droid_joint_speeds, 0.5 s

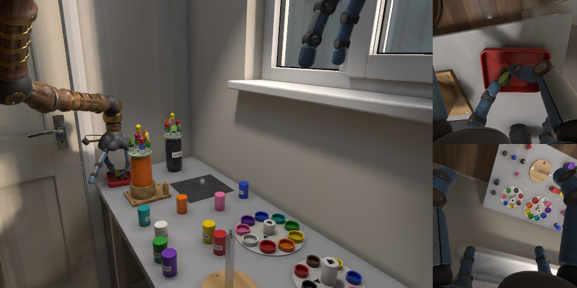R joints 19 88 -82 105 90 -98 -3, 585 64 527, 0 0 -100, 0 100 0, 195, tips 0 -110 179, 109 0 179, 0 109 179, -109 0 179. L joints -43 -46 89 73 47 -77 -89, 48 850 52, 0 0 -100, -87 49 0, 25, tips 0 22 179, 146 0 158, 0 -23 179, -143 0 160. Torso joints 587. Base. Camera 294 -323 528, 14 94 -30, 99 -14 1

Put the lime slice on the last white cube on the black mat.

[0.00, 0.00, 0.00, 0.00, 0.00, 0.00, 0.00, 0.00, 0.000, 0.000, 0.000, 0.000, 0.000, 0.000, 0.000, 0.000, 0.000, 0.000, 0.000, 0.000, 0.01, 0.00, 0.01, 0.02, -0.01, -0.02, 0.00, 0.95, 0.000, -0.006, -0.003, -0.026, 0.000, 0.019, 0.000, 0.010, -0.005, 0.018, 0.000, 0.014, -0.001, 0.000, 0.000, 0.000]
